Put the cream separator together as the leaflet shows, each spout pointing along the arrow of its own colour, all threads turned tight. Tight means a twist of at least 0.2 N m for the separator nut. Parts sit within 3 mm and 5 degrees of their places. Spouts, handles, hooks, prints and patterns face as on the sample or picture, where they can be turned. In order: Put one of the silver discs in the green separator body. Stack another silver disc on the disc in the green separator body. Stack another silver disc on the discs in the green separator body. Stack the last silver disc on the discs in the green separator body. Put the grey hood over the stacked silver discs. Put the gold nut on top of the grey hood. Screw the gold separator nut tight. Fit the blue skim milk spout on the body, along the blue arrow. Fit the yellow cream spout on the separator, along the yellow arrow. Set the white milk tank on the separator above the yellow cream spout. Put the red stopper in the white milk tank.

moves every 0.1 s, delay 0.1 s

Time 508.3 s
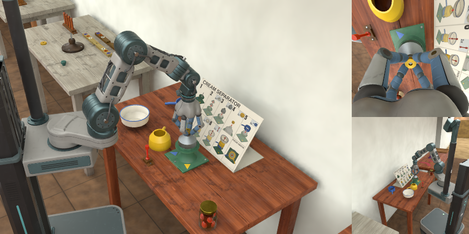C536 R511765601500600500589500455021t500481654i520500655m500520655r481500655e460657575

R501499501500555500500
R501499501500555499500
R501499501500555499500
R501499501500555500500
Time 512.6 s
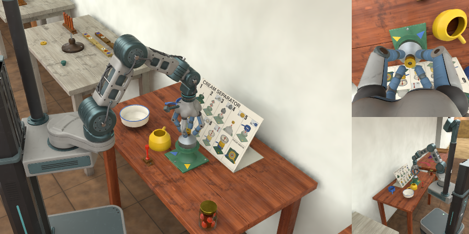C536 R512765602500600500524500597042t500470657i530500658m500531657r470500658e460659572

R500500501500443500500
R500500500500443500500
R500500499500449500500
R500500500500457500500
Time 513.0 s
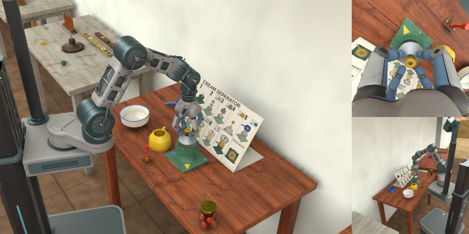C536 R511765602500600500446500584042t500470657i530500658m500531657r470500658e460660571

R500500501500471500500
R500500500500487500500
hold
hold
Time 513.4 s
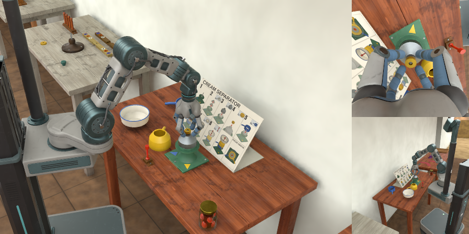C536 R511765602500600500420500560042t500470657i530500658m500531657r470500658e460660571

Rt500501500i499500500m500499500r501500500
Rt500511500i489500500m500489500r511500500
Rt500508497i487500495m500488495r513500495
Rt500504500i495500500m500495500r505500500
Ri501500500m500499500r503500500
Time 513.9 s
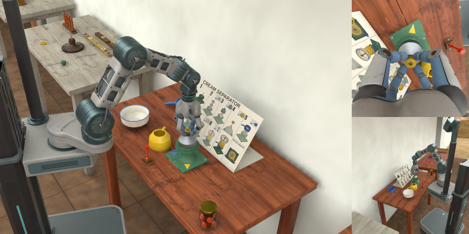C536 R511765601500600500420500560026t500477656i523500657m500522656r478500656e460660571

Rt500510496i484500493m500485494r515500494
Rt500520489i469500482m500470483r529500482
Rt500520489i469500481m500470482r530500481
R500499500t500518491i470500482m500472483r527500483
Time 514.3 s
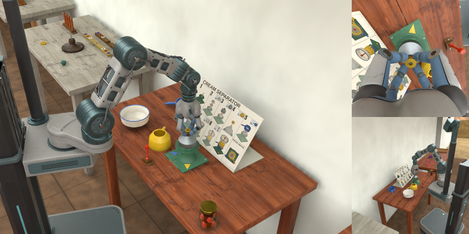C536 R511765602500600500420500560022t500480655i522500657m500520656r481500656e460660571

R500499500500509500500t500517491
R500499500500524500500
R500499500500539499500
R500499500500549499500t500520490i467500479m500469480r530500480
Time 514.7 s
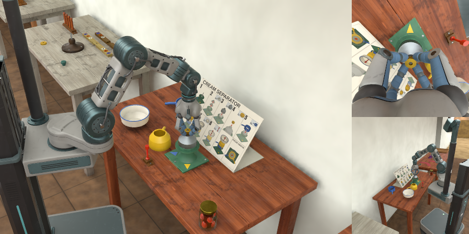C536 R512765602500600500436500577022t500480655i522500656m500520656r481500656e460660571

R500499500500554500500t500522487i463500475m500465476r534500476e500500499
R500499500500556500500t500525485i460500471m500462472r537500472
R500499500500557500500i461500472m500463473r537500473
R499499501500557500500t500524485r536500473
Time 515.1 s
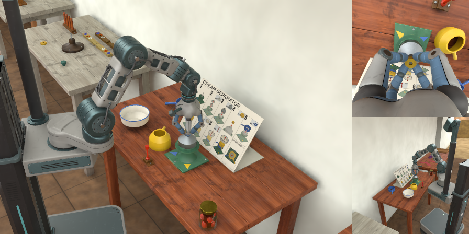C536 R512765601500600500510500600021t500480655i521500656m500520656r481500656e460659572

R500499501500557500500
R500499501500557500500
R500500500500491500500
hold
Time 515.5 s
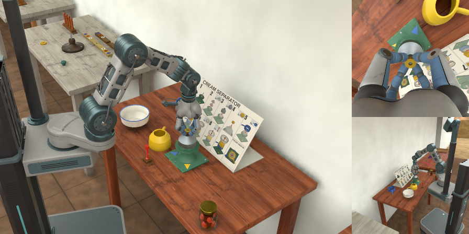C536 R512765601500600500573500568021t500480655i520500656m500519656r481500656e461658573

hold
hold
hold
Rt500519490i469500480m500471481r529500481
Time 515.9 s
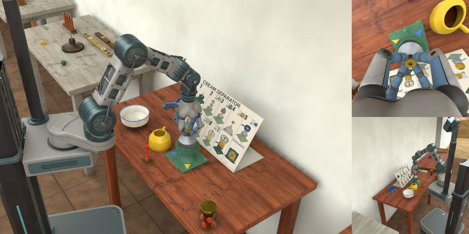C536 R512765601500600500552500586021t500480655i521500656m500519656r481500656e460658572

Rt500507497i489500495m500489495r511500495
Rt500499500i501500500m500501500r499500500
Rt500497500i503500500m500503500r497500500
Rt500495500i505500500m500505500r495500500
Rt500481500i519500500m500519500r480500500
R500500500t500468501i530500500m500531501r467500500
Rt500463501i537500501m500538501r461500501
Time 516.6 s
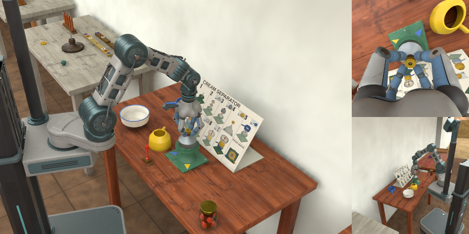C536 R512765601500600500551500586036t500471656i528500657m500527656r473500656e460658573

Rt500472501i531500501m500531501r469500501
Ri519500500
hold
Rt500498500
